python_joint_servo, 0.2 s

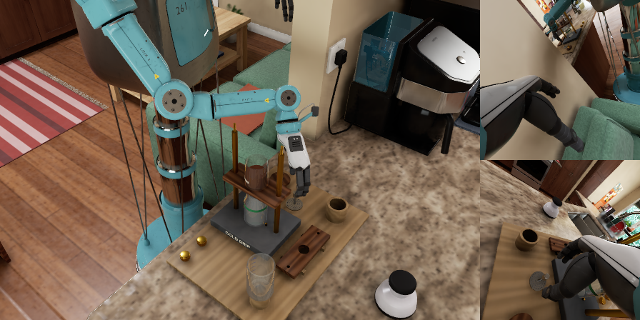R joints 33 7 -42 68 -11 -89 90, 511 -187 103, 0 0 -100, 58 -82 0, 68, tips 15 5 125, 21 88 125, 4 88 126. L joints 71 115 -106 105 136 -46 -92, 200 510 243, 0 0 -100, -64 77 0, 96, tips 15 12 123, 21 -106 124, 4 -106 125. Torso joints 581. Base. Camera 738 -1031 938, -32 68 -66, 91 42 -1
right.servo_j([0.572, 0.126, -0.731, 1.195, -0.196, -1.559, 1.568])
right.gripper.move(0.068)
right.move_thumb(0.015, 0.005, 0.125)
right.move_index(0.021, 0.088, 0.125)
right.move_middle(0.004, 0.088, 0.126)
left.servo_j([1.238, 2.002, -1.843, 1.825, 2.381, -0.811, -1.599])
left.gripper.move(0.096)
left.move_thumb(0.015, 0.012, 0.123)
left.move_index(0.021, -0.106, 0.124)
left.move_middle(0.004, -0.106, 0.125)
torso.move(0.581)
base.move(0.000, 0.000, 0.000)

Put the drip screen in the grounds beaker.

right.servo_j([0.572, 0.105, -0.736, 1.112, -0.209, -1.494, 1.591])
right.gripper.move(0.047)
right.move_thumb(0.015, 0.016, 0.125)
right.move_index(0.021, 0.076, 0.125)
right.move_middle(0.004, 0.076, 0.126)
base.move(0.000, 0.000, 0.001)
